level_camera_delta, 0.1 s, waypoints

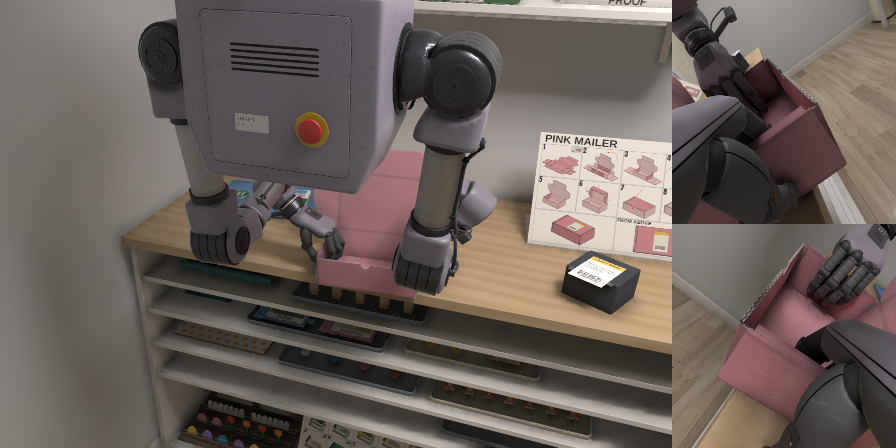R 205 714 1171, 1 100 -3, -96 2 29, 70, tips 15 5 125, 24 89 126, 5 89 125, -15 89 121, -37 90 109. L -24 705 1222, 16 98 -11, -93 19 32, 4, tips 15 -41 122, 22 -60 124, 5 -60 123, -13 -69 121, -31 -61 110. Base. Camera 1593, 0 44 90, 100 -1 0

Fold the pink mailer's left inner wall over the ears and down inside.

R498510494497500498506t500500500i500499499m500511503r500500500l500500500 L499509499500500500496t504473487i499514495m500505498r500502500l500502500 B499501500
